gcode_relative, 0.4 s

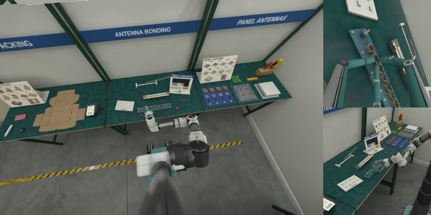R 547 74 52, 74 13 -66, 47 -80 37, 15, tips 0 -13 199, 12 7 199, -13 7 200. Base. Camera 38 -15 1160, 41 -6 -91, -16 -99 0

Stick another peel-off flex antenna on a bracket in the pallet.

G91 G1 X35.9 Y-1.7 Z8.7 A-0.1 B-0.7 C2.1 S14.8
